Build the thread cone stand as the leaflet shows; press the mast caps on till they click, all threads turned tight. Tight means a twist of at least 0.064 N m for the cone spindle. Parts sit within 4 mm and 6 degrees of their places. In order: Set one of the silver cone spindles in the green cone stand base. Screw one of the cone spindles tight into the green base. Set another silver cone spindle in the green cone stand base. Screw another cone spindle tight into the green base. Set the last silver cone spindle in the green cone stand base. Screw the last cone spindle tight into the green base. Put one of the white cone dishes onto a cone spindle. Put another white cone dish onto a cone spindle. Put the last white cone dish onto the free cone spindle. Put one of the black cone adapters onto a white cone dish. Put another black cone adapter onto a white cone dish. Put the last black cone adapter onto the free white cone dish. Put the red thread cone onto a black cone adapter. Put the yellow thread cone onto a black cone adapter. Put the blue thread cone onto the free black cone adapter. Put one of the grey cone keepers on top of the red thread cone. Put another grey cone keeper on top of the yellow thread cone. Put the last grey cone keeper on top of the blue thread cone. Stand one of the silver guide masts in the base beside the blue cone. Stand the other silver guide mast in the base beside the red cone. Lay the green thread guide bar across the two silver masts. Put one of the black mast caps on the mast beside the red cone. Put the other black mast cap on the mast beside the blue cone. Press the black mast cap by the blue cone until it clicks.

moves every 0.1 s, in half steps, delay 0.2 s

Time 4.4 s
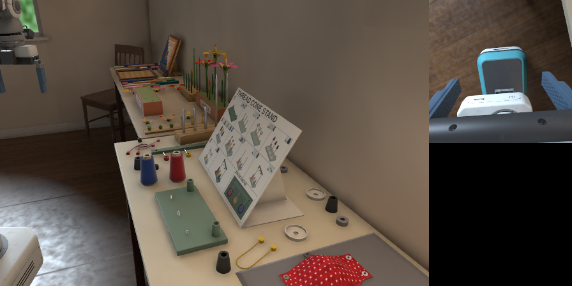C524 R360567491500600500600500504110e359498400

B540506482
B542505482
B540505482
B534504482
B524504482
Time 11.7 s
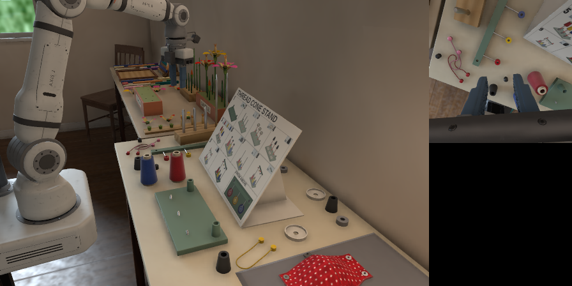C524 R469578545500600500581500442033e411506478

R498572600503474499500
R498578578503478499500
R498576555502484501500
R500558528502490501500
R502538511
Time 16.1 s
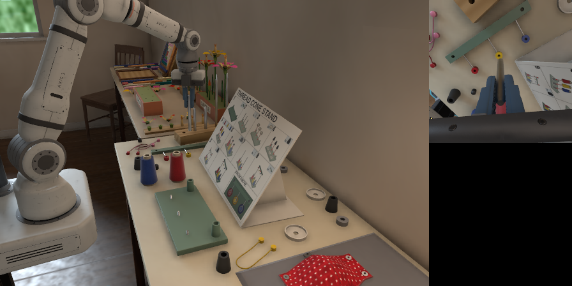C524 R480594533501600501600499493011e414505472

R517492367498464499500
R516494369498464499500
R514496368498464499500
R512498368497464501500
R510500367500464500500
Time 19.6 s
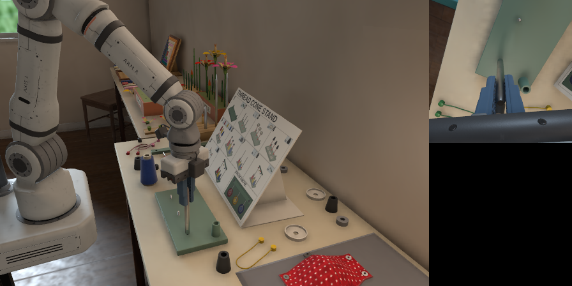C524 R484615419500600500564500576011e413502439

hold
R502500501500546500500
R502500501500590500500
R500500500500614500500
R500500500500616500500
R500500500499616502500
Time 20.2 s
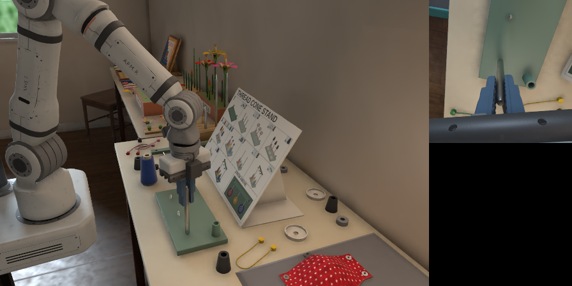C524 R484615419500600501589500546011e412502439

R500500500499616502500
R500500500499616502500
R500500500499616502500
R500500500499614502500
R500500500499614502500
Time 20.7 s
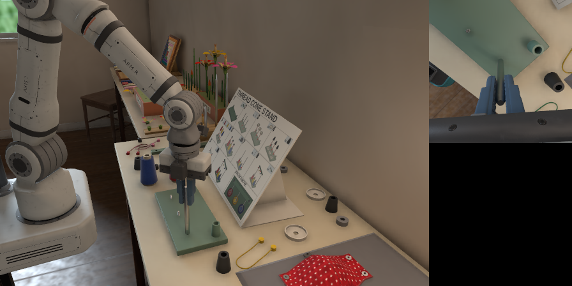C524 R485615419500600500586500448011e413502439

R498500499499616504500
R498500499499616504500
R498500499501616503500
R499500502499616502500
R499500502499616502500
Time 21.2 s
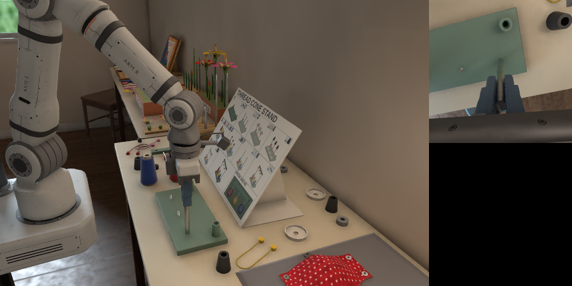C524 R485615419500600500502500400011e413502439

R499500502499616502500
R499500502499616502500
R499500502499616502500
R499500502499616502500
R499500502499616502500
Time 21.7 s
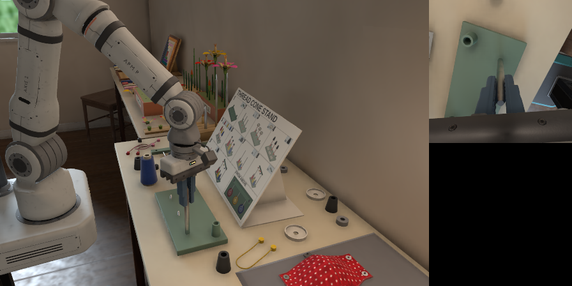C524 R484615419499600500416500446011e413502439

R499500502499616502500
R499500502499616502500
R499500502499616502500
R501500503499616502500
R501500503499616502500
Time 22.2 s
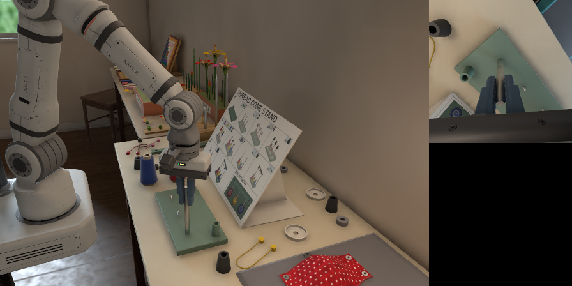C524 R484615419500600500410500543011e413502439

R501500503499616504500
R502500501499614504500
R502500501499608502500
R502500501499570502500
R502500501500530500500
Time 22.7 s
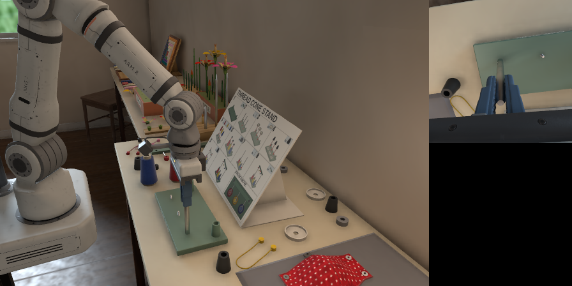C524 R484615419499600500487500599011e413502439

hold
hold
R502500501501500498510
R502500501501500498508
hold
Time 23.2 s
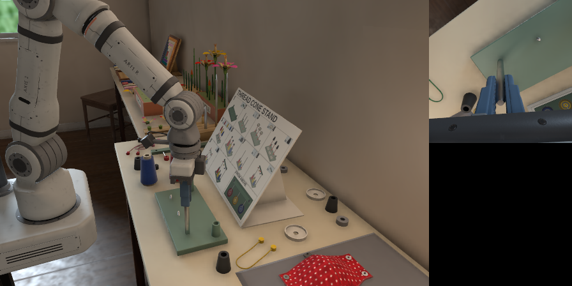C524 R484615419499600500510500599011e413502439

hold
R500500500500492500500
R500500500500454500500
R500500500500412500500
R500500500500388500500
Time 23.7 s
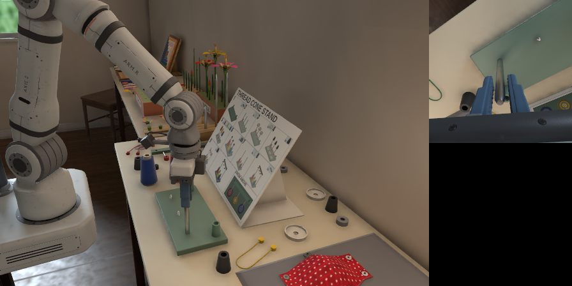C524 R484616419500600500498500600019e413502439

R500500500502384501500
R500500500502382501500
R500500500501382498500
R498500499501384498500
R500498500500384500500
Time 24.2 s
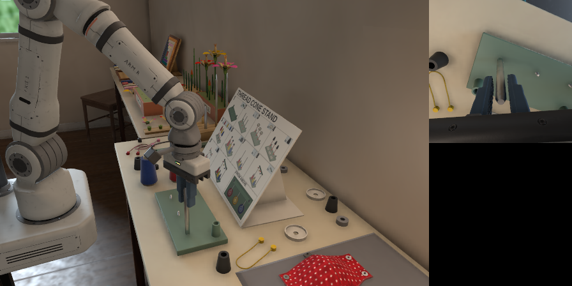C524 R485616419499600500415499552019e413502439

R500498500500384500500
R500500500502382501500
R498500499502382501500
R500500500500384500500
R500500500501384498500
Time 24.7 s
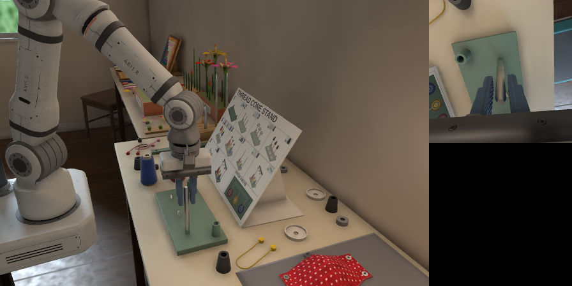C524 R484616419499600501411500454019e413502439

R500500500501384498500
R501500498500382500500
R500500500500382500500
R500500500500382500500
R500500500500384500500
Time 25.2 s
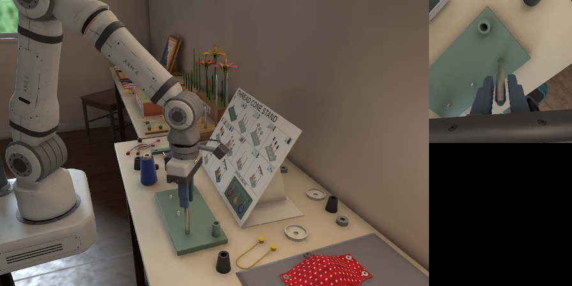C524 R484616419500600500493500400019e413502439

R500498500500384500500
R500498500502384501500
R500500500502384501500
R500500500501382498500
R500500500501382498500
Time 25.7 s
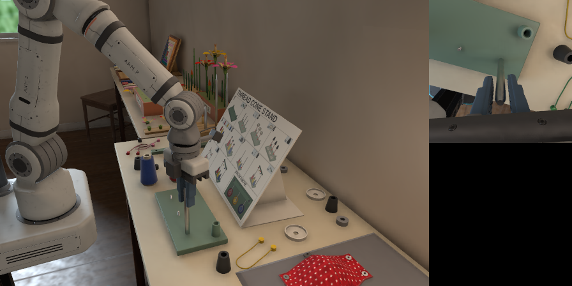C524 R484616419499600501581501442019e413502439

R500500500501390498500
R500500500500430500500
R500500500500470500500
hold
R500500500500500500481
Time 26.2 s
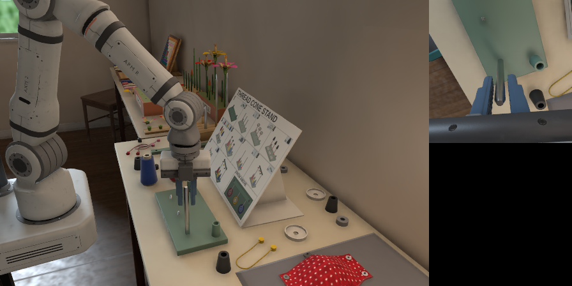C524 R484616419500600501599500511019e413502439

hold
hold
hold
R500500500500508500500
R500500500500546500500
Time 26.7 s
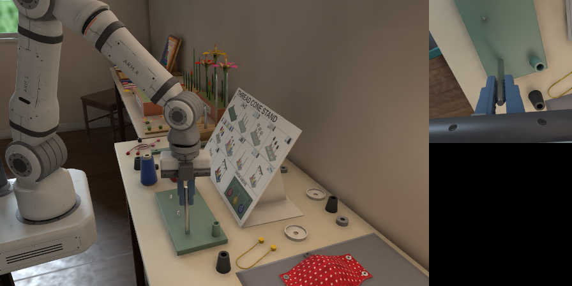C524 R484616419500600501599500511011e413502439

R500500500500588500500
R500500500499612502500
R500500500499616502500
R500500500499616502500
R500500500499616502500
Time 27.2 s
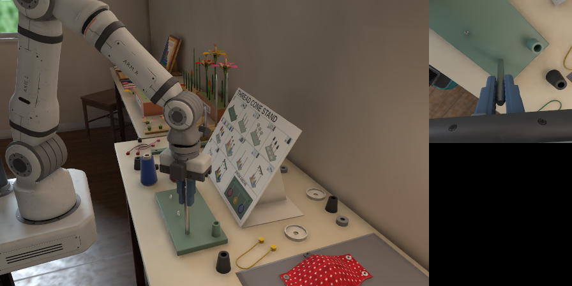C524 R484616419500600501576500436011e413502439

R500500500499616502500
R500500500499618502500
R500500500499618502500
R499500502501616503500
R499500502501616503500
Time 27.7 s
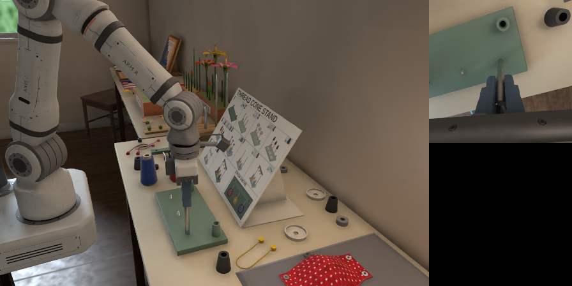C524 R485616419500600500495500400011e413502439

R499500502501618503500
R499500502501618503500
R499500502501618503500
R499500502502616501500
R499500502502616501500
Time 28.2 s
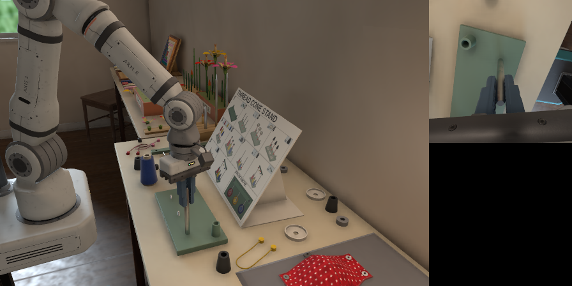C524 R484616419500600500412500452011e413502439

R499500502502618501500
R499500502502618501500
R499500502502618501500
R499500502502616501500
R501500503502616501500
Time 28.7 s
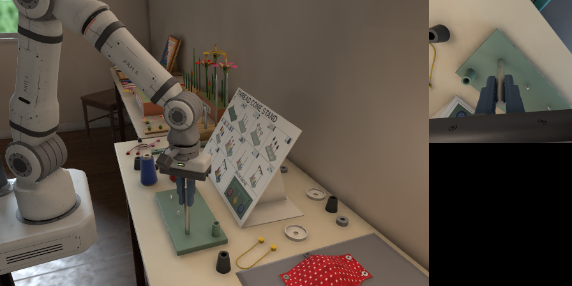C524 R484616419500600500414500550011e413502439

R501500503500618500500
R501500503500618500500
R502500501502610501500
R502500501502572501500
hold
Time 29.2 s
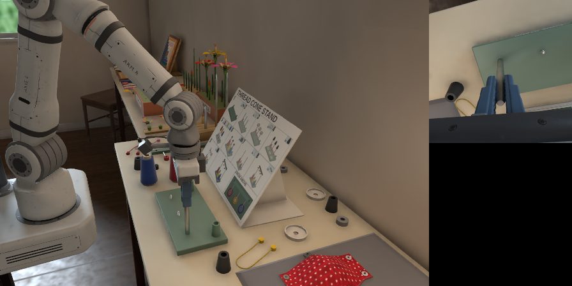C524 R484616419500600500497500600011e413502439

hold
hold
R500500500500500500510
R500500500500500500508
hold
hold
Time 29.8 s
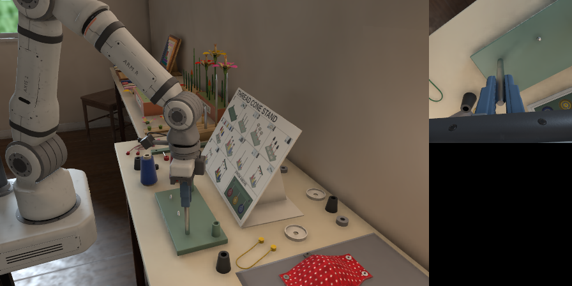C524 R484616419500600500510500600011e413502439

hold
R500498500
R500498500502476501500
R500500500500432500500
R500500500500398500500
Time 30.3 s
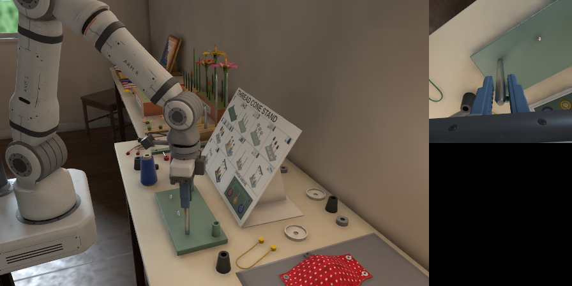C524 R484616419500600501504499600019e413502439

R499500502500384500500
R500500500502384501500
R500500500500384500500
R500500500501384498500
R500498500501382498500
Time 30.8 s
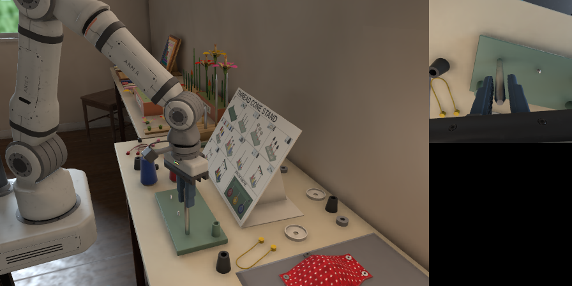C524 R484616419499600500421499561019e413502439

R500500500502382501500
R500500500500382500500
R500500500500384500500
R500498500500384500500
R500500500502384501500
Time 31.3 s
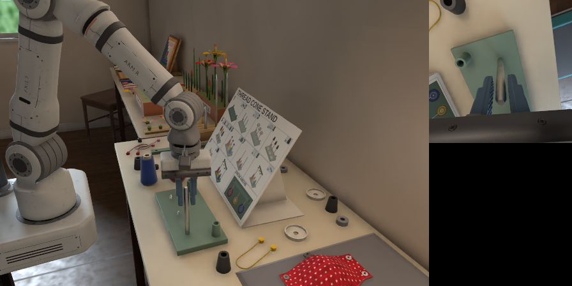C524 R484616419500600500407500464019e413502439

R500500500502382501500
R500500500501382498500
R500500500501382498500
R500500500500384500500
R501500498500384500500
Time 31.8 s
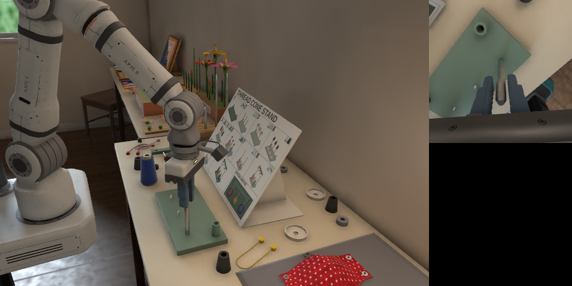C524 R484616420500600501483500401019e413502439

R500500500500384500500
R500500500500384500500
R500500500500382500500
R500498500501382498500
R500498500503384499500
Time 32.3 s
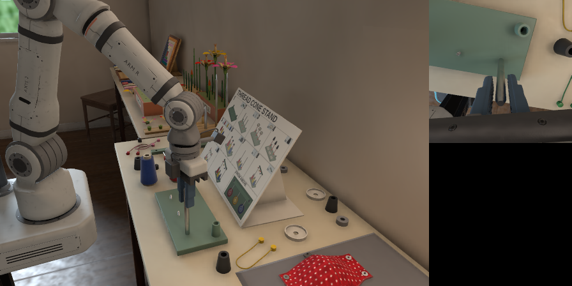C524 R485616419499600500582501442019e413502439

R500500500500384500500
R500500500500408500500
R500500500500450500500
hold
R500500500
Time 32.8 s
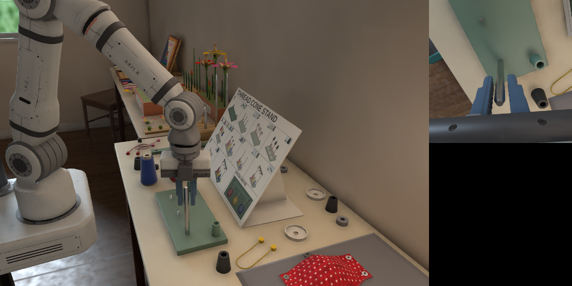C524 R484616419499600500599501510019e413502439

R500500500500500500481
hold
R500500500
hold
hold
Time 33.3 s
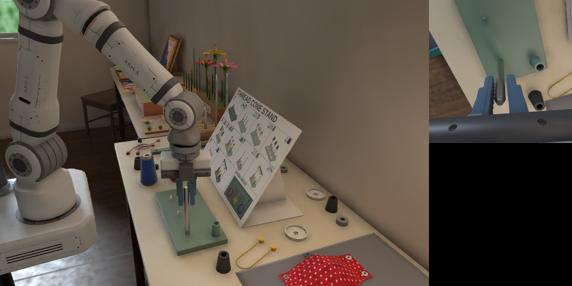C524 R484616419499600500599501511012e413502439

hold
R500500500500526500500
R500500500500568500500
R500500500500602500500
R500500500499614502500
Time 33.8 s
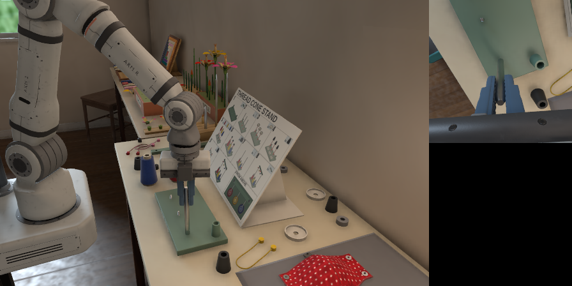C524 R484616419500600501600500491011e413502439

R500500500499618502500
R500500500499618502500
R500500500499616502500
R500500500499616502500
R500500500499616502500
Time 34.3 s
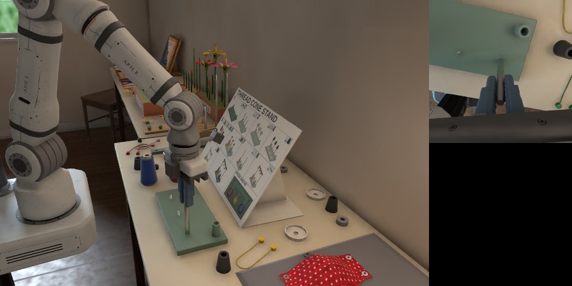C524 R484616419500600500545500410011e413502439

R499500502499618502500
R499500502501618503500
R499500502501618503500
R499500502501616503500
R499500502501616503500
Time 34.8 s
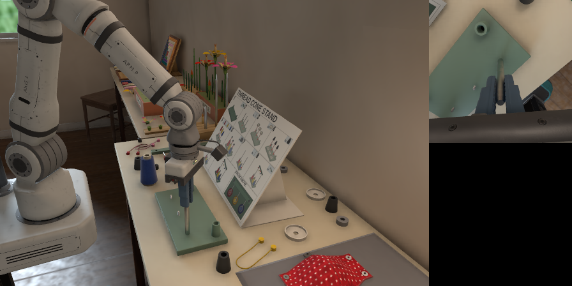C524 R484616419500600500446500416011e413502439

R499500502501618503500
R499500502502618501500
R499500502502618501500
R499500502502616501500
R499500502502616501500
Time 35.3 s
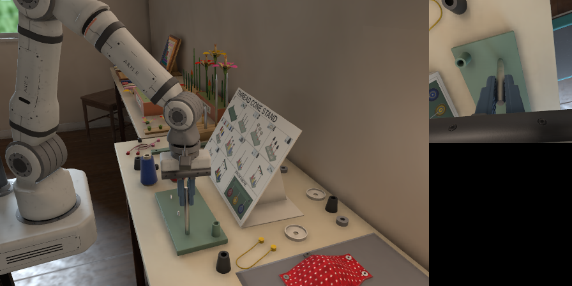C524 R484616419500600500400500502011e413502439

R499500502500618500500
R499500502501618503500
R500500500502616501500
R499500502500616500500
R499500502499618502500
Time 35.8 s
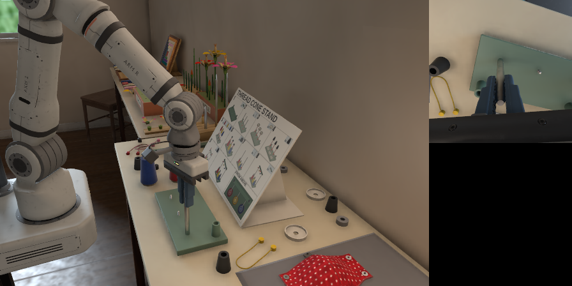C524 R484616419500600500458500591011e413502439

R500500500499594502500
R500500500502550501500
hold
hold
R499500502500498500510
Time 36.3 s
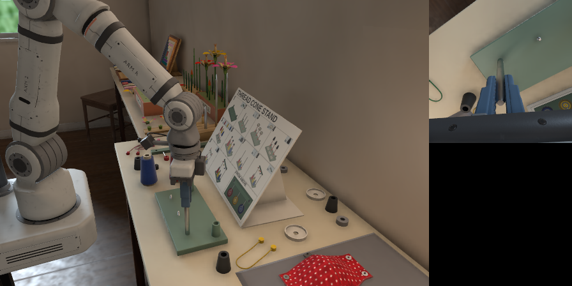C524 R484616419500600500510500599011e413502439

R499500502500500500508
hold
hold
R500498500502492501500
R501498498500454500500
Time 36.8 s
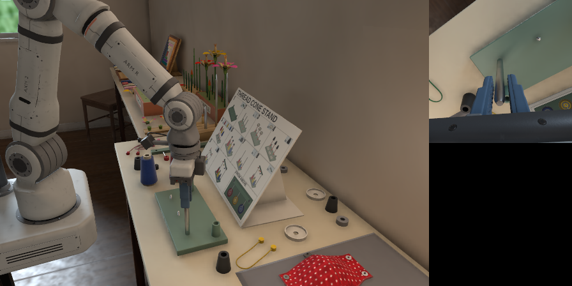C524 R484616420500600500510500599019e413502439

R501500498500412500500
R500500500500388500500
R500500500500384500500
R500500500500382500500
R500500500502382501500
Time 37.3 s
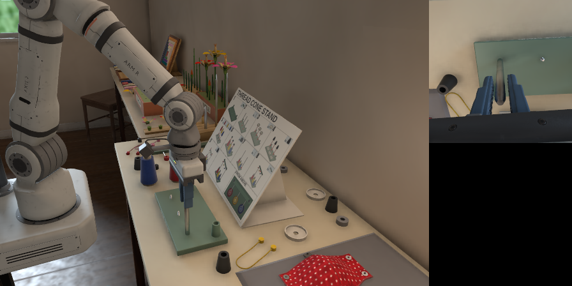C524 R484616419499600500443500582019e413502439

R500500500502384501500
R500500500501384498500
R500500500501384498500
R500498500500382500500
R500500500500382500500
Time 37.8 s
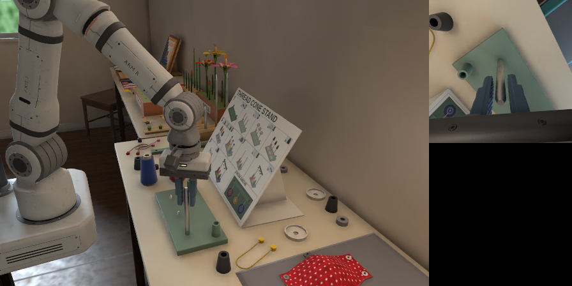C524 R484616419500600500400500494019e413502439

R500500500500384500500
R500500500502384501500
R500500500502384501500
R500500500500382500500
R500498500501382498500
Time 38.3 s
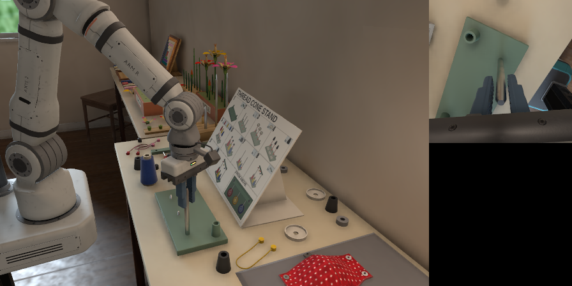C524 R484616419499600501453500412019e413502439

R500498500501382498500
R500500500500384500500
R500500500500384500500
R500500500500384500500
R500500500500384500500
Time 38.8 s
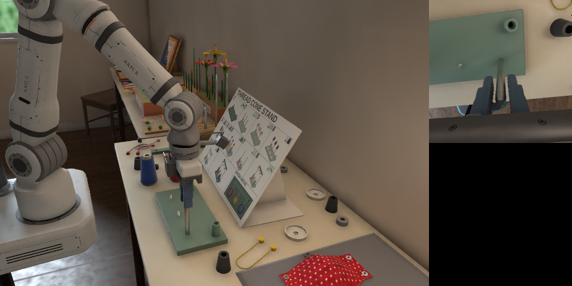C524 R484616419500600500552501414019e413502439

R500500500500382500500
R500500500501382498500
R500500500501390498500
R500500500500430500500
R500500500500470500500
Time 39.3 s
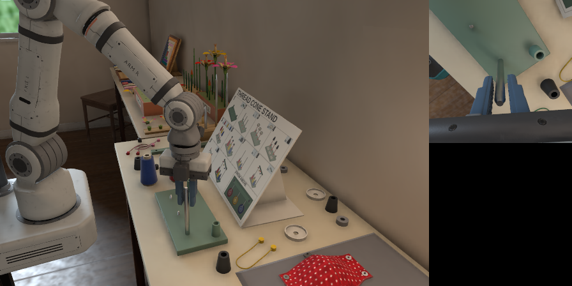C524 R484616419500600500600500498019e413502439

hold
R498498499500500500481
hold
hold
hold
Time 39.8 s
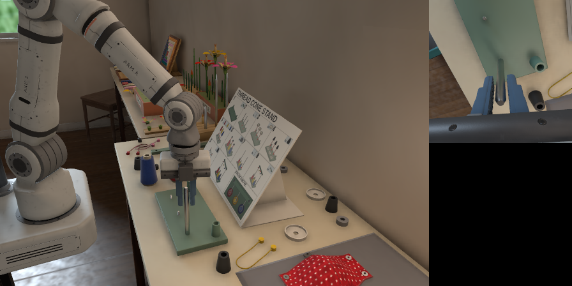C524 R484616419500600500599500511011e413502439

R500500500500508500500
R500500500500546500500
R500500500500588500500
R500500500500612500500
R500500500499616502500
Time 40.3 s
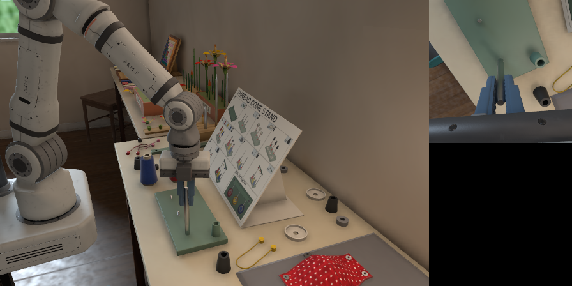C524 R484616419500600500598500481011e413502439

R500500500499616502500
R500500500499616502500
R500500500499618502500
R500500500499618502500
R500500500499616502500
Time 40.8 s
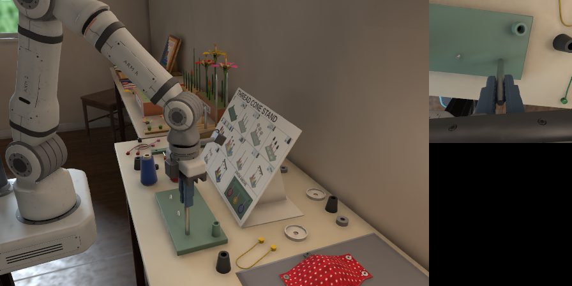C524 R485616419500600500535500406011e413502439

R499500502499616502500
R499500502501618503500
R499500502502618501500
R499500502502616501500
R499500502502616501500
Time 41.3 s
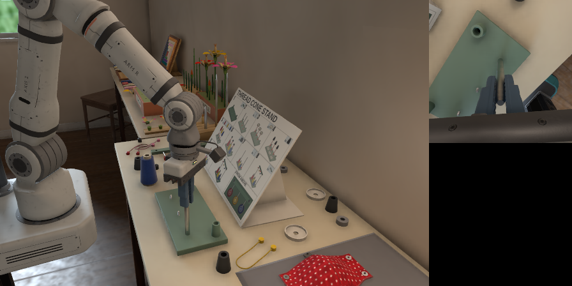C524 R484616419500600500438500421011e413502439

R499500502502618501500
R499500502500618500500
R499500502502616501500
R499500502502616501500
R499500502501618503500
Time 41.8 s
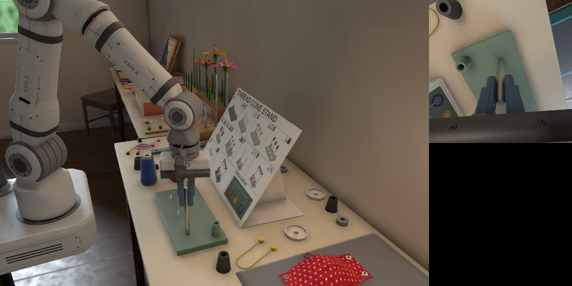C524 R484616419500600500401500512011e413502439

R499500502500618500500
R499500502500618500500
R502500501499616502500
R502500501501616503500
R499500502500610500500
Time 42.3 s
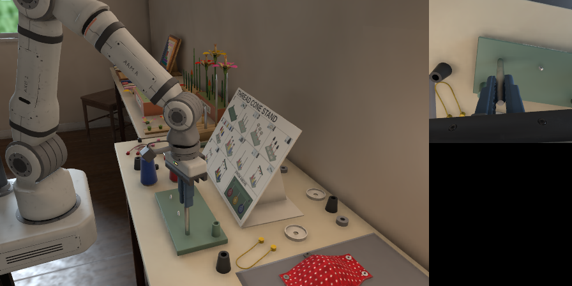C524 R484616419500600500459500591011e413502439

R501500503500572500500
R502500501502530501500
hold
hold
R500500500500498500510
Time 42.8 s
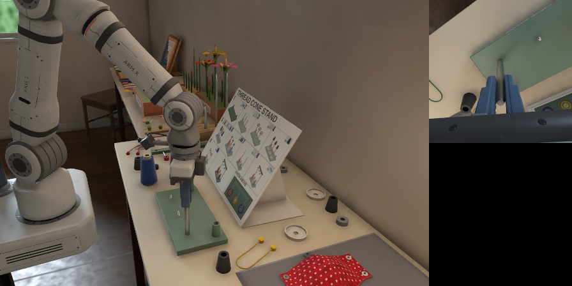C524 R484616419500600500510500599011e413502439

R502500501500498500508
hold
hold
R498500499502492501500
R498500499502454501500
R500500500500412500500
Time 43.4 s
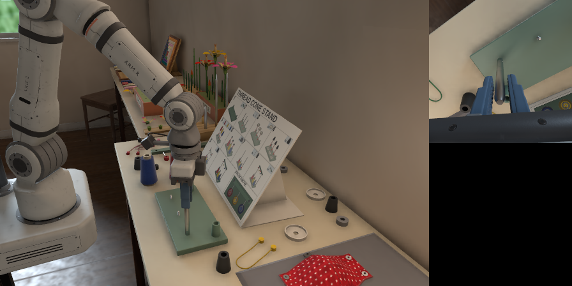C524 R485616419500600500509500600019e413502439

R500500500500388500500
R500500500501384498500
R500500500501382498500
R500498500500382500500
R500498500500382500500
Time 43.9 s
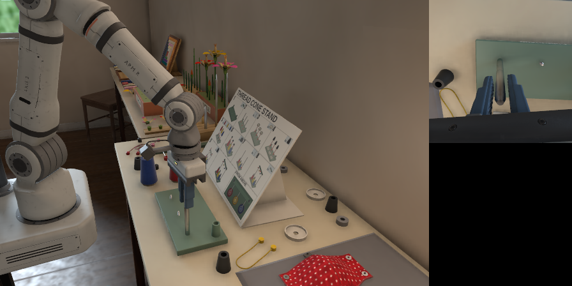C524 R484616419500600501434499575019e413502439

R500500500500382500500
R500500500500382500500
R500500500502382501500
R500500500502382501500
R500500500501382498500
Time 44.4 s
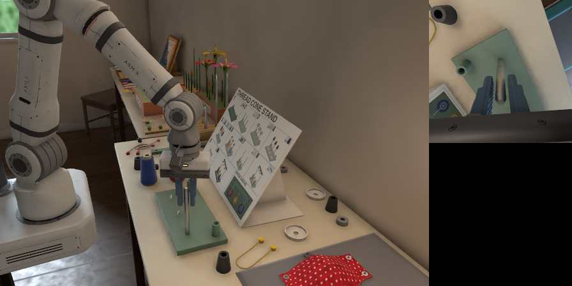C524 R484616419500600500402500482019e413502439

R500500500501382498500
R500500500500384500500
R500500500500384500500
R499498502500382500500
R498498499500382500500
